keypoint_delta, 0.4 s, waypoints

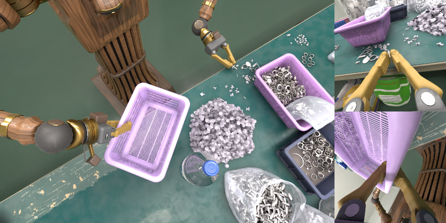R -130 561 135, 56 77 31, -80 40 45, 2. L 270 674 430, 61 14 -78, -79 0 -61, 1. Camera 698, 0 95 31, 100 0 0

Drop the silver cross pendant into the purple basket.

R500500500496501502503498498 L540339493432575496430572480
